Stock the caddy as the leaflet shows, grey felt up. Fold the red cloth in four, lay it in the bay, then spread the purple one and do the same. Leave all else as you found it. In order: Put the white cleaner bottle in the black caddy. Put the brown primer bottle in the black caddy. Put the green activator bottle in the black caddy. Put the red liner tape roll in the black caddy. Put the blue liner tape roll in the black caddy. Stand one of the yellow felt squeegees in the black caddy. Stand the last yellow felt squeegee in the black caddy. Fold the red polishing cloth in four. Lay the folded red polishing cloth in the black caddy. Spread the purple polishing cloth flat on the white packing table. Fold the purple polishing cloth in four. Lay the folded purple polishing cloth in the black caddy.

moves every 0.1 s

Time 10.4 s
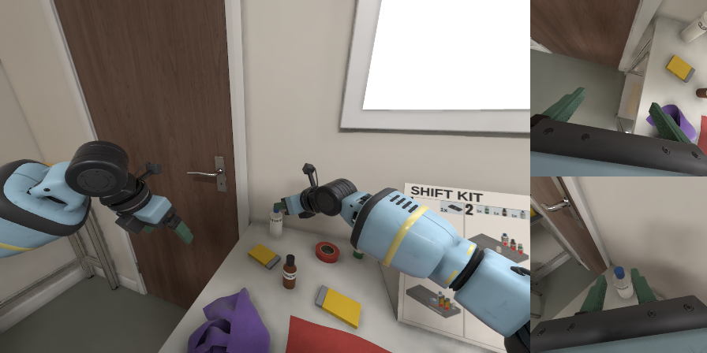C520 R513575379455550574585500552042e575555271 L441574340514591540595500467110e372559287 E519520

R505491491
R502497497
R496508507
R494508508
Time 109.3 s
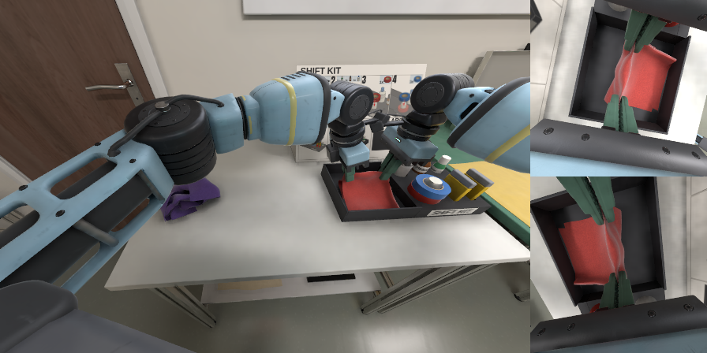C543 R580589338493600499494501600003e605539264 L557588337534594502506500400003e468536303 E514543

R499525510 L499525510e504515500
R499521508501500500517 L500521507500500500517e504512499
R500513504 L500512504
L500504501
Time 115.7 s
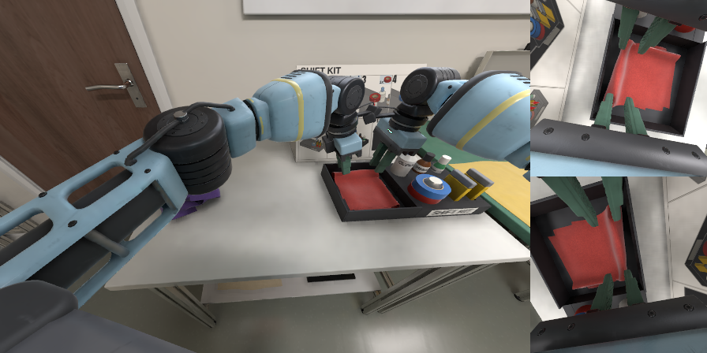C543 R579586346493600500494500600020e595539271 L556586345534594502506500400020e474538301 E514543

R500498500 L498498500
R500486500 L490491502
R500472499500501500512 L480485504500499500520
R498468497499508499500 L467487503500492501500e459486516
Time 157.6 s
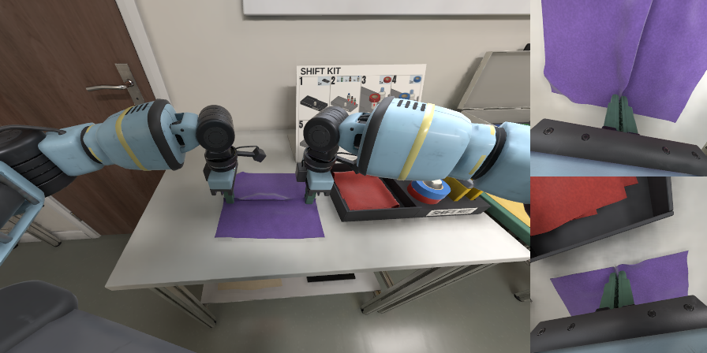C543 R529599327500600500498500400003e585533275 L476599328500600500498500400002e402547305 E514543

R501480507 L500479507
R500468510e492484500 L500467510e502493501
R499462511e489481500 L500462511e506481502
R499459512e487482500 L500461512e507474501
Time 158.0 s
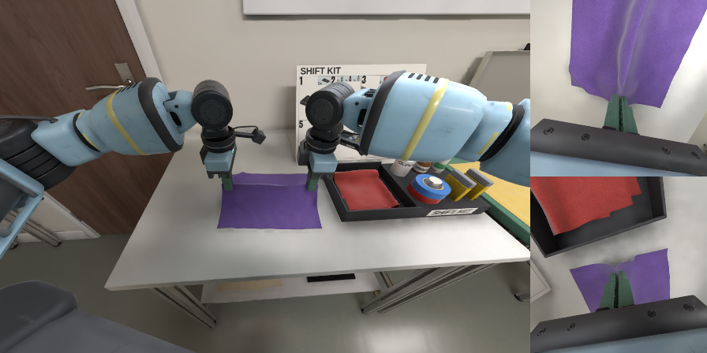C543 R529587331500600500498500400003e582528275 L476586331500600500498500400002e403542305 E514543

R500460512e487484500 L500460513
R500461512e485484500 L500461513
R500462512e483485500 L500462512
R500468510e483487500 L500468510e507480501
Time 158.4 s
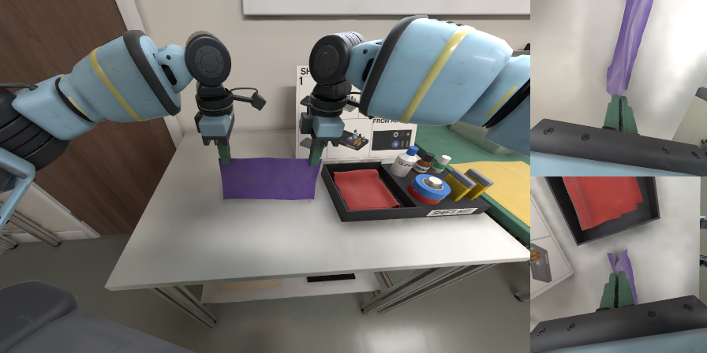C543 R529570337500600500498500400003e575521275 L476569337500600500498500400002e407533306 E514543

R500478506 L501478505e505480498
R500495496500500500500 L500495495e497490497
R500511484 L500511484
R501518473 L499518474
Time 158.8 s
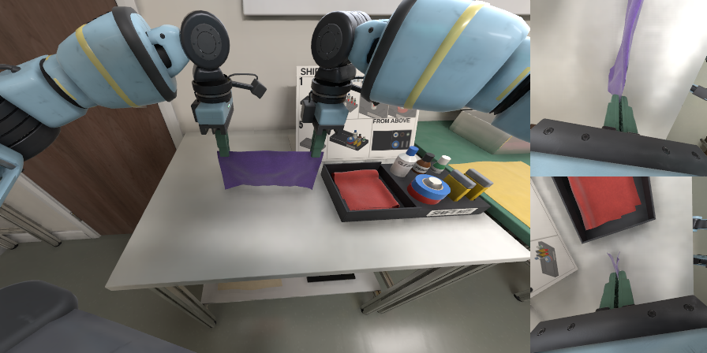C543 R529567335500600500498500400003e576519274 L476567335500600500498500400002e406529305 E514543

R500517467 L500517467
R500520464 L500519464
R500524465 L500524465
R500527467e520505493 L499528467e490509497
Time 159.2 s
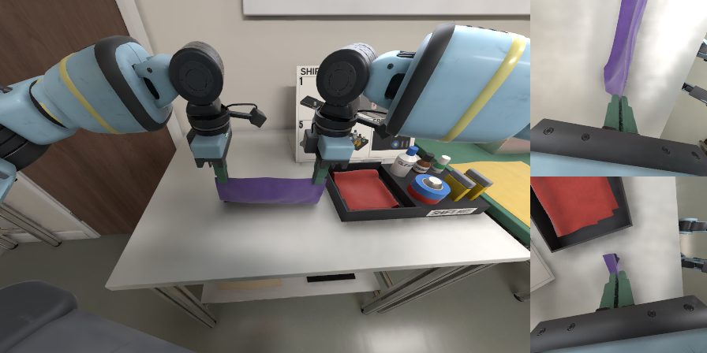C543 R529576320500600500498500400003e588521271 L476575320500600501498501400002e401533304 E514543

R500529468 L499529468e492509497
R500528469 L499528470500500500500e493509498
R500527472 L500527473e495511499
R500527476 L500527476
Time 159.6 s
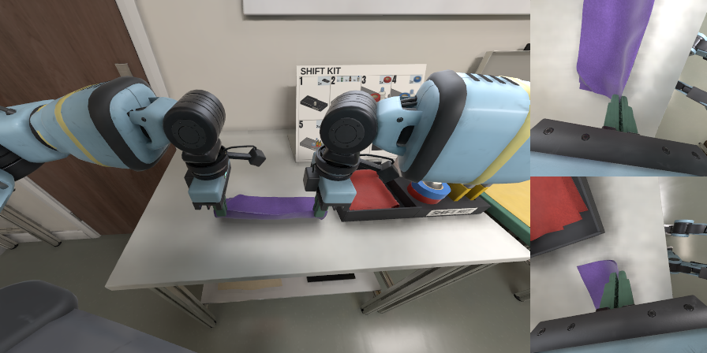C543 R529587308500600500498500400003e595524268 L475586309500600500498500400002e398537303 E514543

R500524480 L500525479
R500522483 L499522483
R500516487500500500527 L500516487500500500528
R499509493 L500509493
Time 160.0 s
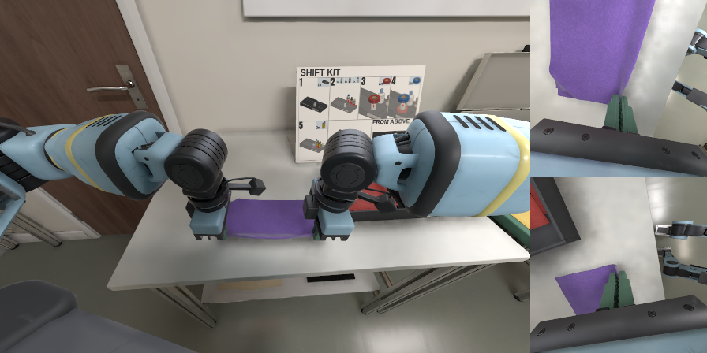C543 R529598300500600500498500400010e598528268 L475598300500600500498500400007e398543303 E514543

R500503497
hold
R500499500 L500499500
R500495497 L500494497
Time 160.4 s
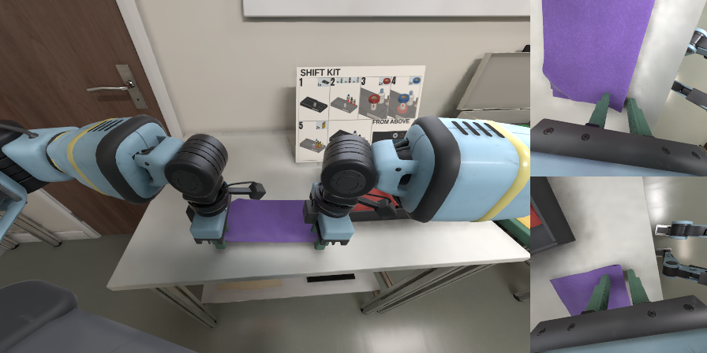C543 R529599299500600500498500400030e598529268 L475598299500600500498500400030e398543303 E514543

R500489495 L500489495
R500486495 L500486495
R499485497500499500526 L501486498500501500526
R497485496500496500500 L503486502499504499500
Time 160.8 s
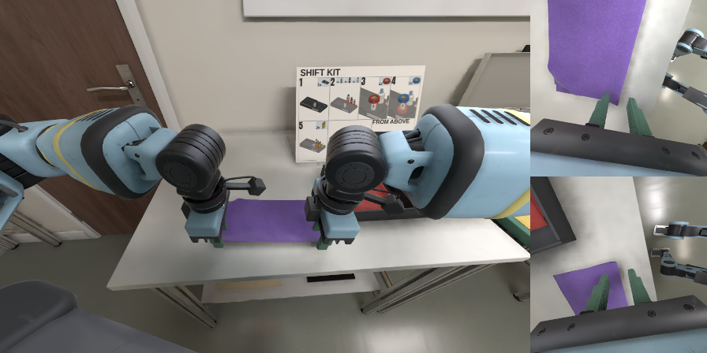C543 R529593297500600500499500400040e599526267 L475593298500600500498500400033e398541303 E514543

R494486491500491499500 L506487506499510498500
R486489481500480499500 L513492512499521496500
R479492473500469498500 L520498518498531494500e507502504
R475496474500464498500 L523501521497535492500
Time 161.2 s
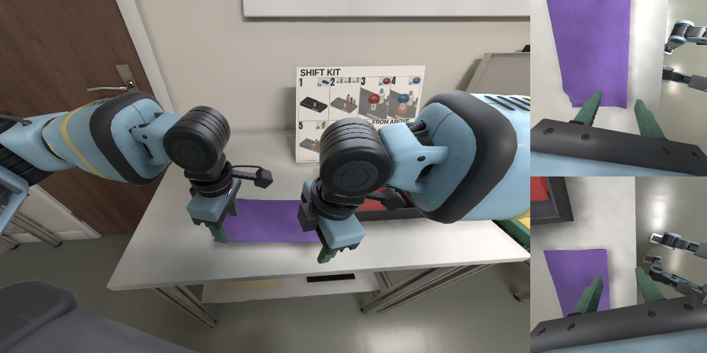C543 R523588290501600501527500404056e596523268 L481589302506600497469499405056e400541304 E514543

R472497481500463498500e478496510 L524501522496537492500
R470498490500462499500e474498511 L524501521495538493500
R470500500500462499500 L523501520494538494500
R474502511501462499500 L523500520494538495500e529505509
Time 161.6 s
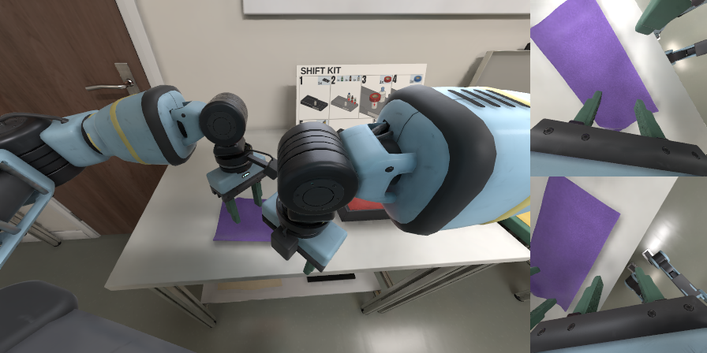C543 R511586285503600503575500433056e585522272 L491588311511598484423499436056e409544308 E514543

R479505520501463499500 L522501520493538495500e535504509
R485506526501464500500 L521500520493536496500e538504508
R489507528501466500500 L518500518493533497500e538503506
R493506524502473500500 L514500514495527498500
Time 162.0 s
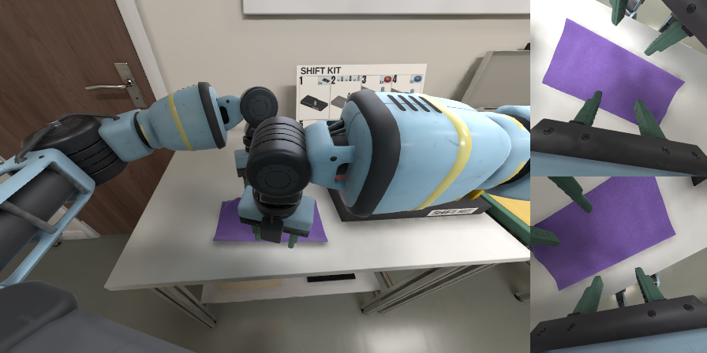C543 R503589295501600505598500481056e578526276 L500588320504595469401499484056e425545311 E514543

R495505517501482500500 L509500509496519499500
R497503510501491500500 L505500505498510500500
L502500502500503500500
R500500500
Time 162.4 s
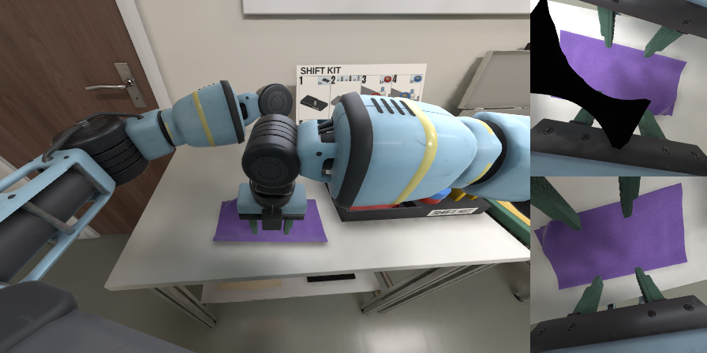C543 R502590300500600507600500498056e576528277 L502589322499594465400500502056e432545311 E514543

R500500499500500500500
R500501500 L499502500
R500508502500499500500 L499509500
R499515504 L498516501500499500500
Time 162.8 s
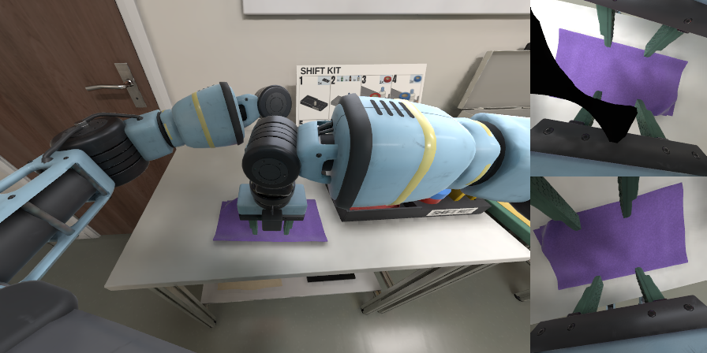C543 R502591300500600507600500499056e576529277 L502590322499594466400500502056e432546311 E514543

R499517505 L498517501
R499515504500499500500 L498515501500499500500
R499513502e499505501 L499513500
R500511500e498503501 L500510500
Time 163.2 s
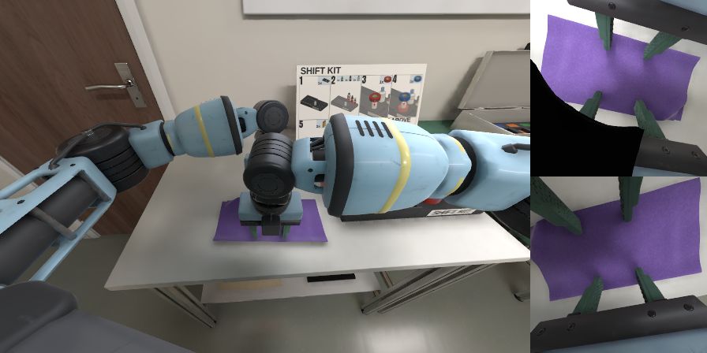C543 R502598301500600506600500500056e575533278 L501597322500594466400500500056e430550311 E514543

L500506500e500500500
R501504500
R500504500500500500490 L500503500500500500490
R500504500500500500490 L500503500500500500490
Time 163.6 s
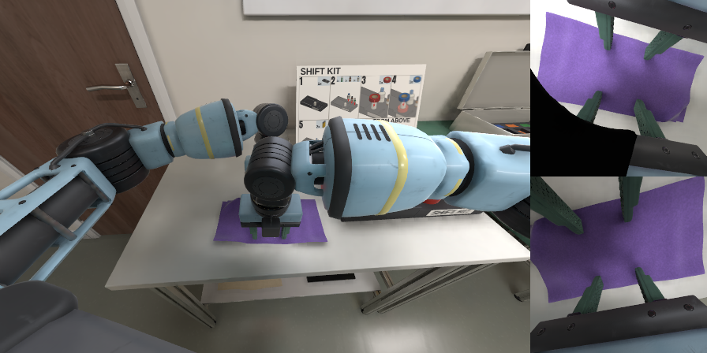C543 R501599301500600507600500500050e575533278 L502598323500594466400500500049e430550311 E514543

R501504500500500499490 L500503500500500500490
R501504501500500499490 L500503500500500501490
R501504500499500500490 L499503500500500501490
R501504500499500500490 L499503500500500500490
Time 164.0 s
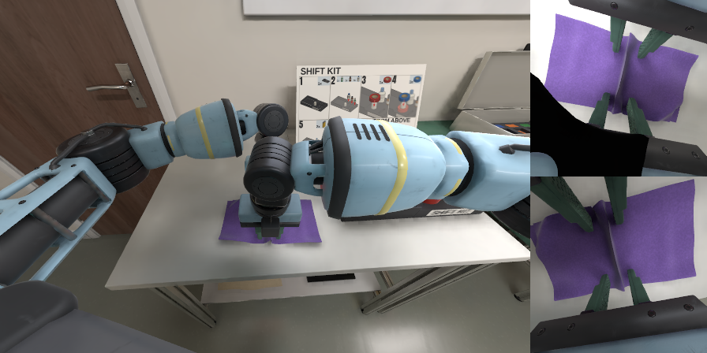C543 R501599301500600507600500500031e575533278 L502598323500594466400500500030e430550311 E514543

R501504500500501499490 L500503500500500500490
R501504500500500499490 L500503500500500501490
R501504500500500500490 L500503500499500501490
R501504501500500500492 L500503501499500500491
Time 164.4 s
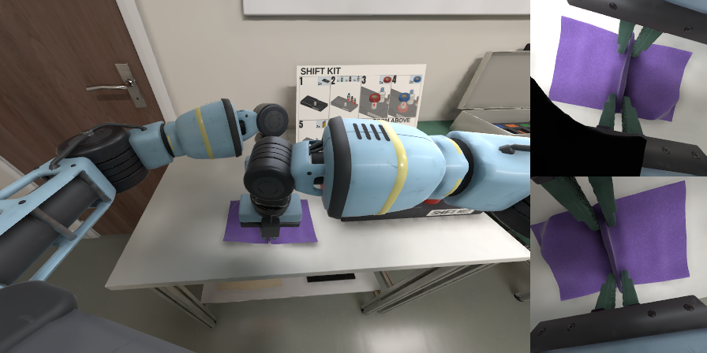C543 R502599301500600507600500500011e575533278 L502598323500594466400500500012e430550311 E514543

R501504500500500500494 L499503501500500500494
L499503501500500500495
R500504500
hold
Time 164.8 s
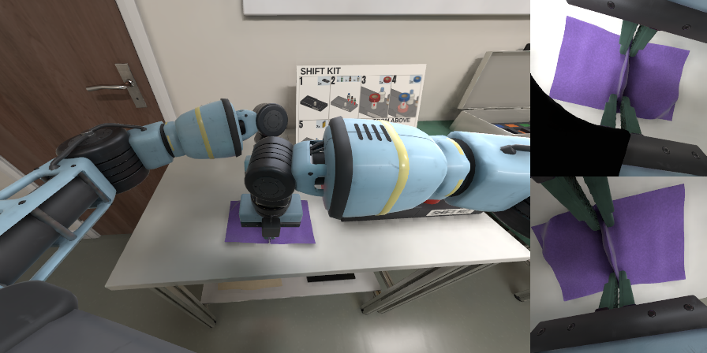C543 R502599302500600507600500500004e575533278 L501598323500594466400500500009e430550311 E514543

hold
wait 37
R500489500 L500489500
R500474500 L500473500
R500459500 L500458500
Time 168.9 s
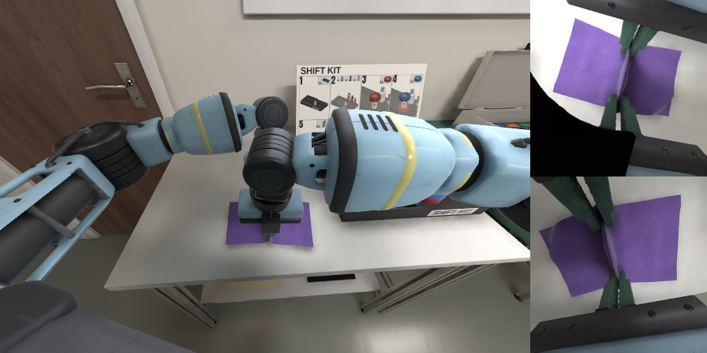C543 R501596301500600507600500500004e575530277 L501594322500594466400500500009e430548311 E514543

R501452499 L500453499e504468500
R503449500 L502450499e504462498
R506451500500498499500 L504452499500498500500e507473498
R517458500499491499500 L511460498500490500500e511482499
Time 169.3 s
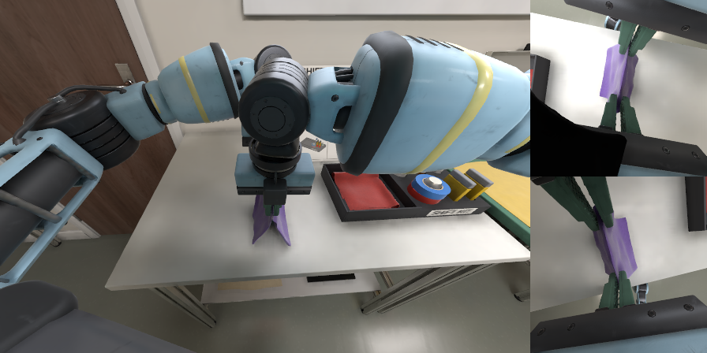C543 R503573302500600507600500501004e576520275 L502572322501594466400500499009e432535311 E514543

R531467501499482500500 L520468496500482500500e512485499
R546477503500473500500 L530477495500474500500e514487498
R555485503500468500500 L536485494500469500500e514489498
R558490503499467500500 L538490493500467500500e512489497
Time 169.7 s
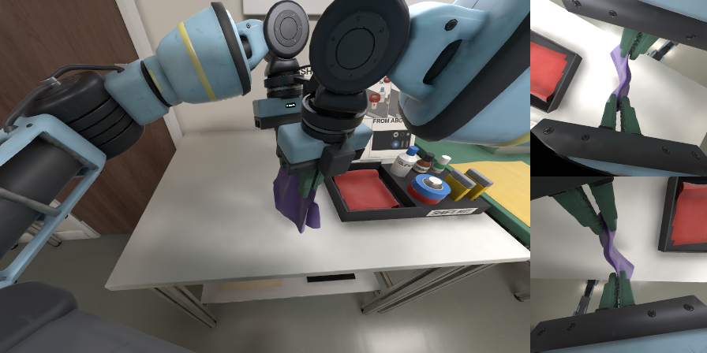C543 R521562302498600506593500536004e592519268 L514561320512594468407500464008e438529310 E514543

R558490504500467500500 L538490493500466500500
R558492505500466500500e539511477 L539491493500466500500
R557494506500466499500e534510477 L541495492500467499500
R554497507500466499500e528509479 L543498490500467499500
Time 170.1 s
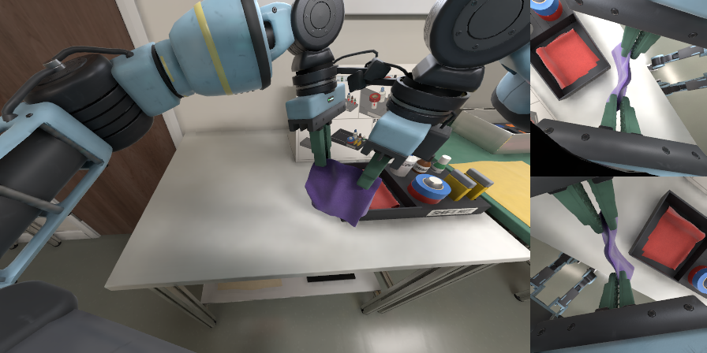C543 R546558304494600504565500576004e609524259 L531557317526594478435500424005e444524308 E514543

R553500508500466499500 L544500489500466500500
R553502509500466500500e521505480 L544502488500466500500
R552503510500467500500e518500480 L543503488500467500500
R546502509500469499500 L538503490500469499500
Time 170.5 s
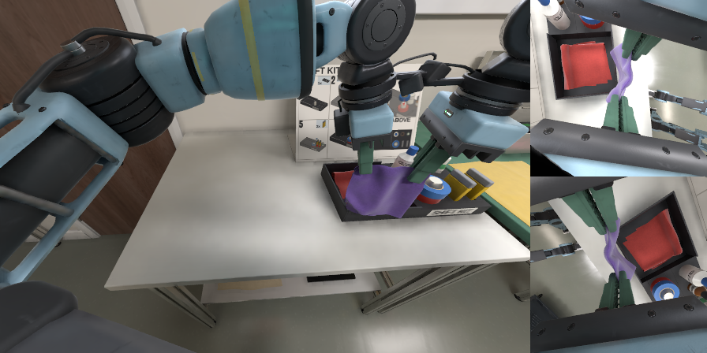C543 R566559307493600501526501596004e618526250 L547558312532594491474500403004e456520304 E514543

R537504510500472499500 L532504495500472499500
R524512517500483499500 L519512507500483500500
R511519525 L509519520500494500500e511509499
R501523532500499500500 L501523531e504512502
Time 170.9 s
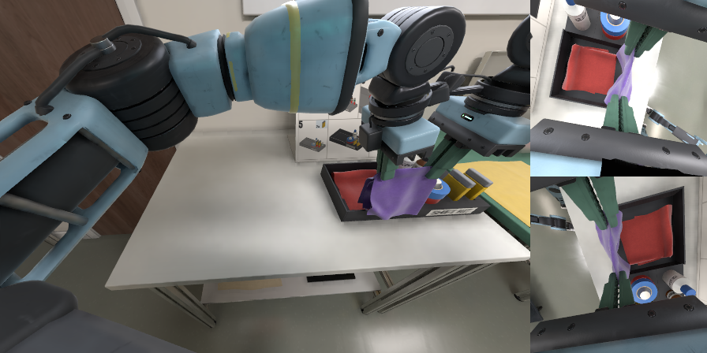C543 R580562314493600499495501600004e619530251 L559562313533594502506500400004e464520302 E514543

R498524536 L498523535e503515503
R498525535 L498525534
R498526533 L498527532
R498529529 L498529529
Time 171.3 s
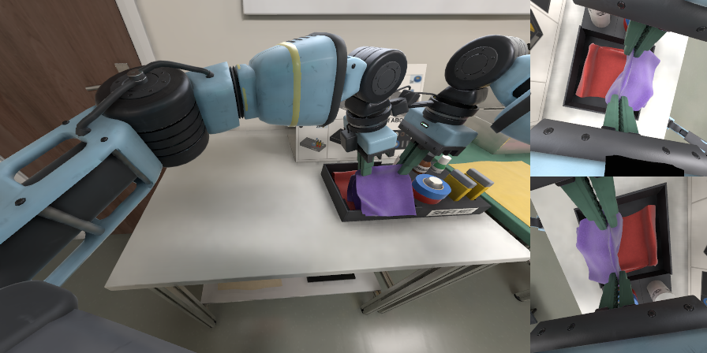C543 R580574329493600498494501600004e610534260 L559574329534594502506500400004e467528303 E514543

R498531525 L498530525
R498530520e487511511 L499530520
R498528516e489510508 L499529515
R499525512e491510507 L499526511
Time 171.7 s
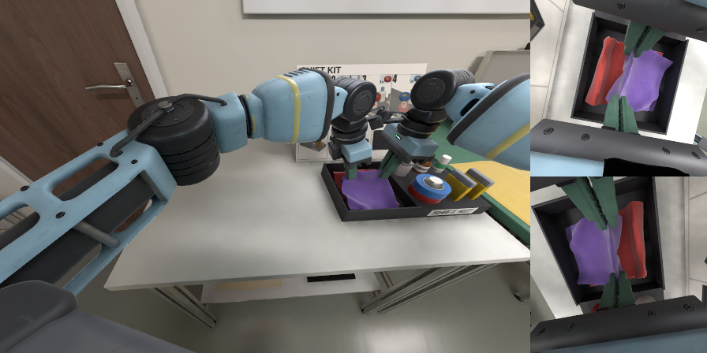C543 R579587338493600499494501600004e604539265 L558586338534594502506500400004e470536303 E514543

R499522509501500500516 L499521509501500500517
R500513505 L500513505
hold
hold
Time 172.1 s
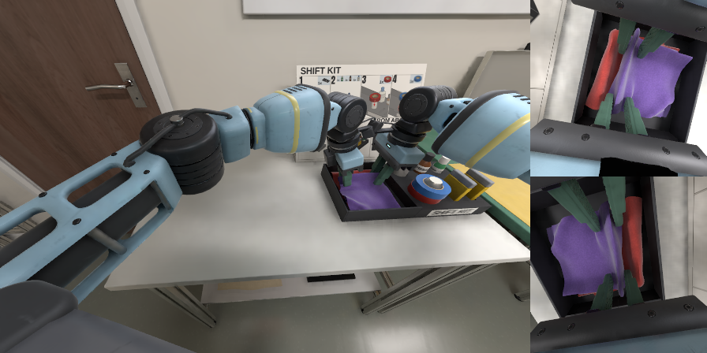C543 R579593341493600499494500600020e602542267 L558592340534594502506500400021e471540303 E514543

hold
hold
hold
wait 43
R500499502 L500499502
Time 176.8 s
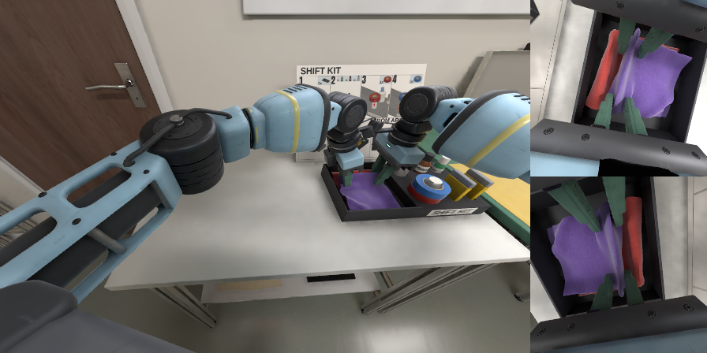C543 R579593341493600500494500600020e602542267 L558592340534594502506501400021e471540303 E514543

R499496509 L499496509
R499493516 L499493516
R499497518 L499498518
R499502516 L499502516
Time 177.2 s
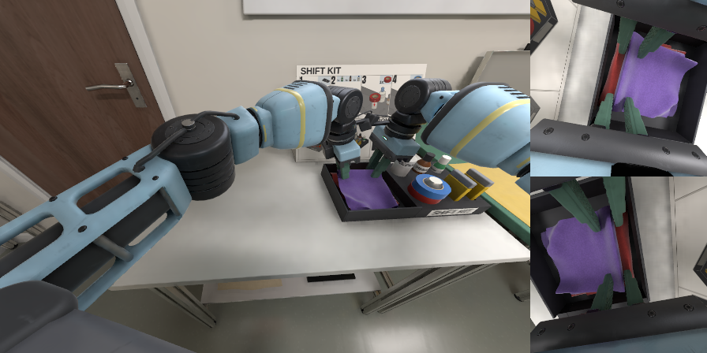C543 R578591347493600499494500600020e596541271 L557591346534594502506500400021e475540300 E514543

R499496507 L499495507500500500500
R500485499 L500484499
R501479494 L500479494
R500481494 L501481494
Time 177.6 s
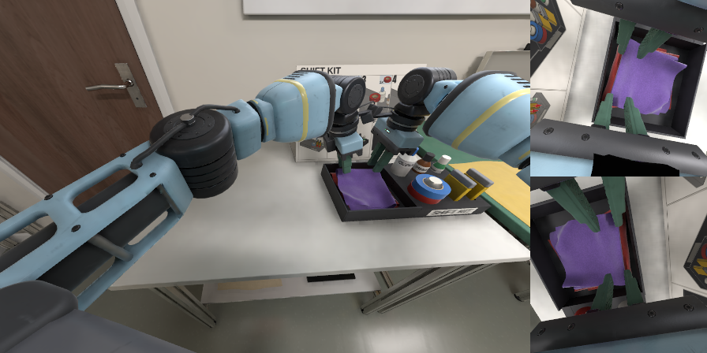C543 R578586347493600500494500600020e594539272 L557586346534594502506500400021e477538299 E514543

R500489497 L500489498
hold
R501500500
hold
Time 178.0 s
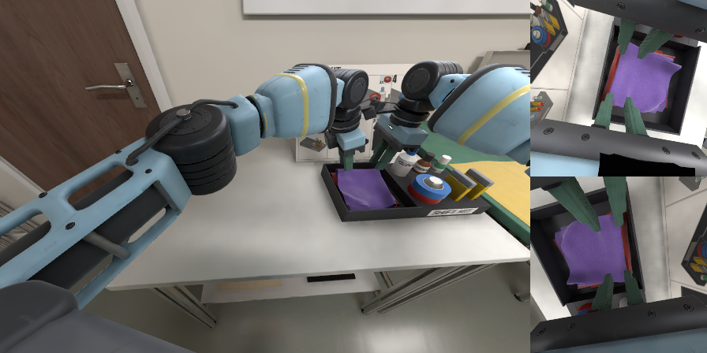C543 R578584346493600500494500600020e595537271 L557583346534594502506500400021e476536299 E514543

hold
hold
R500489500 L493492501
R499478500500500500540 L485482502500500500540e480487509
R498468499e494481501 L478471500e472480512
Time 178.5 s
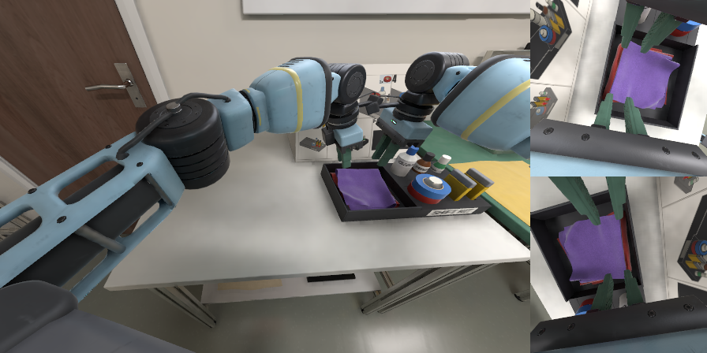C543 R578579346493600500494500600024e594535271 L554579346534594502506501400021e472534301 E514543

R498465495e495480499 L476464496e469478510
R498461489e503479495 L477459493e470476507
R497464484e509482492 L478460490e474477504
R497469485 L483466492e480481501
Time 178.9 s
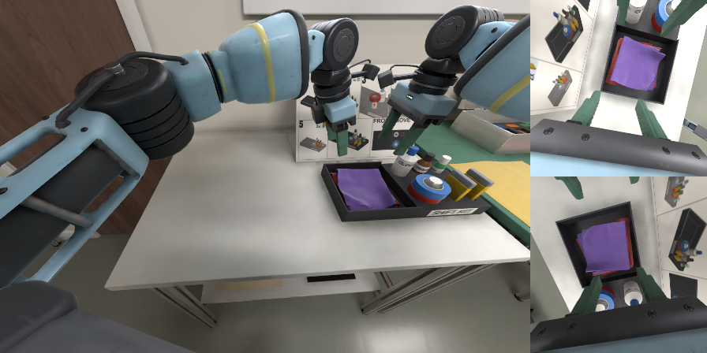C543 R577563342493600500494500600060e595527269 L544563344534594503506501400061e459524305 E514543

R497479488 L488477494e488487500
R498490494 L494489497
hold
hold
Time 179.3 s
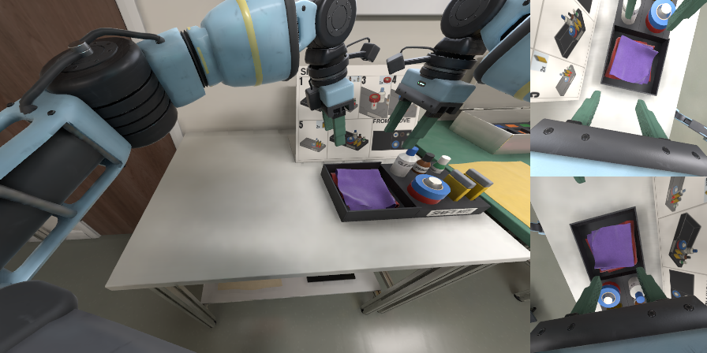C543 R577558339493600500494500600060e597524267 L541557342534594502506500400061e456521305 E514543

R500500500
hold
hold
hold
